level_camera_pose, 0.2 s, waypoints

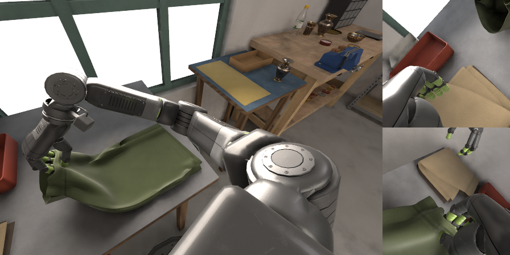R -318 406 215, -2 100 -1, -71 -2 -71, 0, tips 17 46 120, 22 61 125, 4 61 125, -13 57 122, -28 58 109. L -491 405 -58, 0 100 0, 31 0 -95, 62, tips 15 -9 125, 21 -85 126, 4 -86 125, -12 -86 122, -28 -88 109. Base. Head -48 45. Camera 556, 5 74 67, 100 -6 0
R420601304498600499429498429000t500500500i500500500m500500500r500500500l500500500 L377601235500600500531500405062t500500500i500500500m500500500r500500500l500500500 B500500500 E500500

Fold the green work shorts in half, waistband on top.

R424597308496600496429495429000t503527484i498478491m500490496r500500499 Lt500501500i501500500r500499500l500499500
